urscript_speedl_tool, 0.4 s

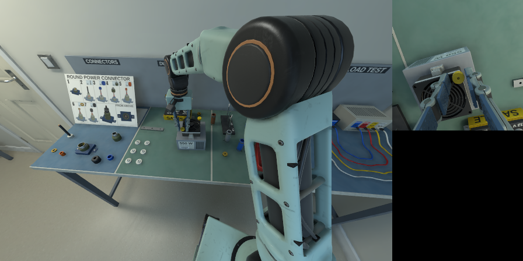R -64 440 448, 0 100 0, -100 0 4, 29. Camera 589, 0 72 69, 100 0 0

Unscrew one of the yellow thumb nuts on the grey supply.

speedl(in_tool([0.001, 0.001, 0.000, 0.00, -0.01, 2.02]), a=5)
rq_move(202)
